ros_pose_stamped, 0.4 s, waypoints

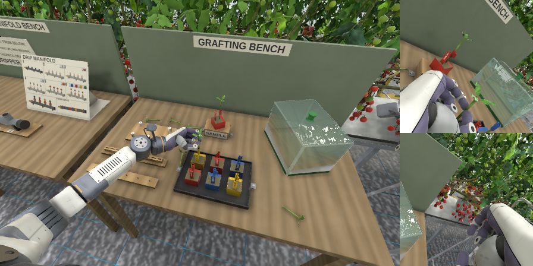R 549 -376 344, 35 -19 -92, 81 -43 40, 16, tips 17 25 107, 17 69 108, 6 43 74, -10 40 66, -22 39 60. L 585 133 145, 1 -97 -23, -100 -1 0, 0, tips 18 -37 106, 19 -53 107, 6 -44 68, -10 -41 61, -21 -40 55. Base. Head 15 45. Camera 129 21 665, 68 18 -71, 26 -97 0
right_pose: {position: {x: 0.5494, y: -0.3758, z: 0.3439}, orientation: {x: 0.841, y: 0.502, z: 0.103, w: 0.175}}
right_gripper: {position: 0.0158}
right_thumb: {thumb_x: 0.0172, thumb_y: 0.0252, thumb_z: 0.1067}
right_index: {index_x: 0.0170, index_y: 0.0686, index_z: 0.1081}
right_middle: {middle_x: 0.0060, middle_y: 0.0434, middle_z: 0.0738}
right_ring: {ring_x: -0.0100, ring_y: 0.0404, ring_z: 0.0662}
right_little: {little_x: -0.0217, little_y: 0.0391, little_z: 0.0598}
left_pose: {position: {x: 0.5853, y: 0.1331, z: 0.1446}, orientation: {x: 0.558, y: -0.553, z: 0.438, w: 0.437}}
left_gripper: {position: 0.0000}
left_thumb: {thumb_x: 0.0177, thumb_y: -0.0367, thumb_z: 0.1059}
left_index: {index_x: 0.0190, index_y: -0.0532, index_z: 0.1073}
left_middle: {middle_x: 0.0063, middle_y: -0.0438, middle_z: 0.0682}
left_ring: {ring_x: -0.0095, ring_y: -0.0412, ring_z: 0.0610}
left_little: {little_x: -0.0210, little_y: -0.0403, little_z: 0.0547}
base: {forward: 0.0000, left: 0.0000, turn_left: 0.000}
head: {pan: 0.258, tilt: 0.784}

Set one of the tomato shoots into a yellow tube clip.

right_pose: {position: {x: 0.5492, y: -0.3755, z: 0.3436}, orientation: {x: 0.841, y: 0.502, z: 0.103, w: 0.175}}
right_gripper: {position: 0.0160}
right_thumb: {thumb_x: 0.0171, thumb_y: 0.0253, thumb_z: 0.1067}
right_index: {index_x: 0.0167, index_y: 0.0683, index_z: 0.1080}
right_middle: {middle_x: 0.0060, middle_y: 0.0434, middle_z: 0.0739}
right_ring: {ring_x: -0.0100, ring_y: 0.0404, ring_z: 0.0663}
right_little: {little_x: -0.0214, little_y: 0.0391, little_z: 0.0598}
left_pose: {position: {x: 0.5870, y: 0.1350, z: 0.1425}, orientation: {x: 0.549, y: -0.575, z: 0.439, w: 0.419}}
left_thumb: {thumb_x: 0.0174, thumb_y: -0.0380, thumb_z: 0.1053}
left_index: {index_x: 0.0194, index_y: -0.0520, index_z: 0.1078}
left_middle: {middle_x: 0.0062, middle_y: -0.0437, middle_z: 0.0687}
left_ring: {ring_x: -0.0096, ring_y: -0.0413, ring_z: 0.0610}
left_little: {little_x: -0.0215, little_y: -0.0403, little_z: 0.0555}
base: {forward: 0.0000, left: 0.0001, turn_left: 0.000}
